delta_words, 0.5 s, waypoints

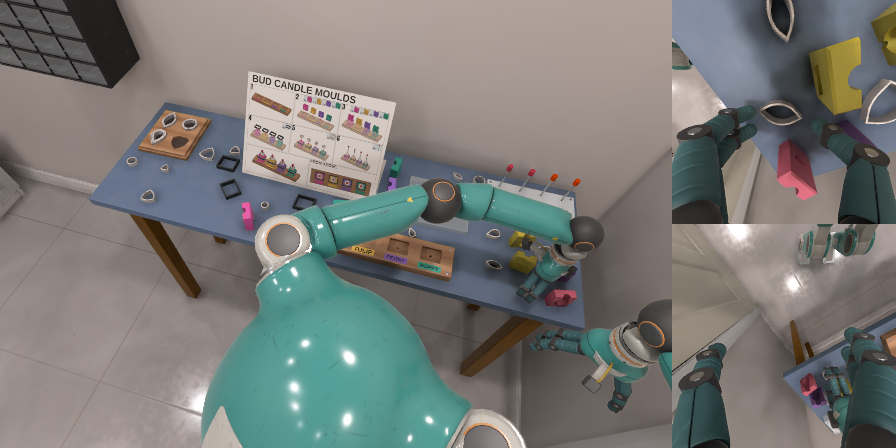R 445 718 172, 0 100 0, -68 0 74, 126, tips 0 -75 146, 12 74 147, -12 74 147. L 520 895 425, 1 100 -1, 71 0 70, 61, tips 0 40 146, 12 -38 146, -12 -38 146. Base. Camera 929, 2 83 56, 100 -3 0

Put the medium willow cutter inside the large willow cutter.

R right 0 L down 15 away 1 open 1t500500500i500500500m500500500 B500500500
